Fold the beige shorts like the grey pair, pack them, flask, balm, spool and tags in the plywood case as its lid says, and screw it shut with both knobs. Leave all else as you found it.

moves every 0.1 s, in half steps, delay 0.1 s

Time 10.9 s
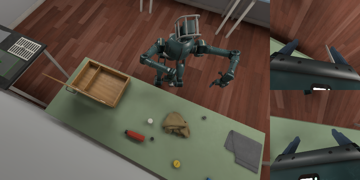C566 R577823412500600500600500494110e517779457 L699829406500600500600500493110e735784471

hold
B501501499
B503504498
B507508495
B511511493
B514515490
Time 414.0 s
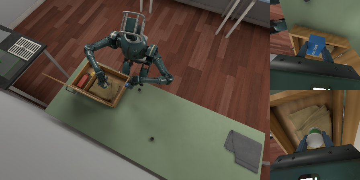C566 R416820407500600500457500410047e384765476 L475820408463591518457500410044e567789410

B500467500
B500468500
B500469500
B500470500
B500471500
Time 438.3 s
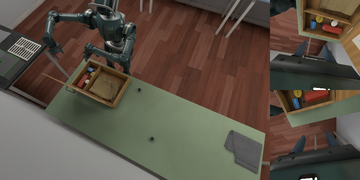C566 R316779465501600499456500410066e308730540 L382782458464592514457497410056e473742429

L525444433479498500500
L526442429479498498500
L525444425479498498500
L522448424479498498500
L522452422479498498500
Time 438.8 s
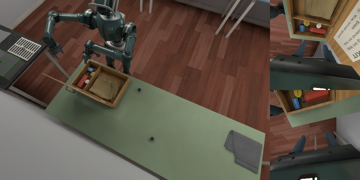C566 R316779465501600499456500410066e308730540 L389766439465593495459479411056e480733429

L521454420479498498503e521468506
L521458418479496498500
L517462419479496498500
L516466417479498498500
L515468416480496498500
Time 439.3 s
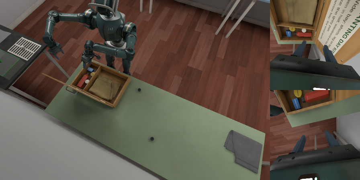C566 R316779465501600499456500410066e308730540 L394754417466591475460463416059e484727431

L515472416482494497500
L511474415483496499500
L510474413483496499500
L512476410483494499503e493486504
L511478408483494499500
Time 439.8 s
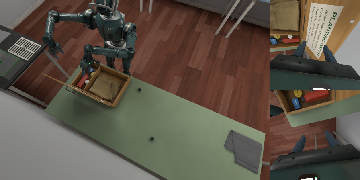C566 R316779465501600499456500410066e308730540 L398747393469586460463450422059e483724432

L509482409483494499500
L506486412485494498500
L505490421487496498500
L502492441489498499500
L501496462492498500500
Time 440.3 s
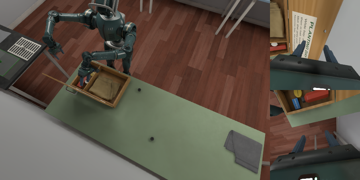C566 R316779465501600499456500410066e308730540 L400742370473580447465440428062e477724432

L501498483
hold
hold
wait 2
L499502498
L499506496
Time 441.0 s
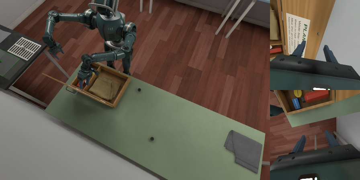C566 R316779465501600499456500410066e308730540 L400742366473579445466438429062e476724432

L496508495
L496508493
L496508493
L496508493
L496508493
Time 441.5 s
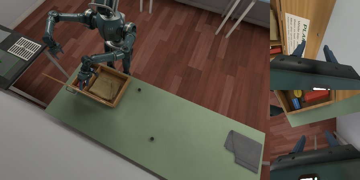C566 R316779465501600499456500410066e308730540 L399744364473579445466438429062e474725432

L496508493
L498508492
L498508492
L498508492
L496508493
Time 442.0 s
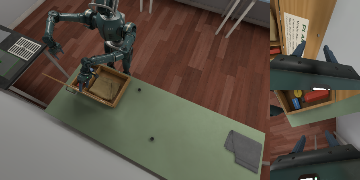C566 R316779465501600499456500410066e308730540 L398746362473579445466438429062e473726432

L496508493
L496508493
L498508492
L498508492
L498508494
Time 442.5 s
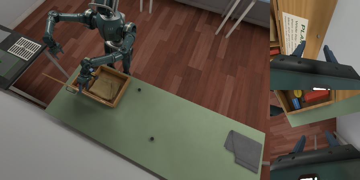C566 R316779465501600499456500410066e308730540 L397749360473579445466438429062e471728432

L496510495
L496510495
L496510493
L496508493
L496508495
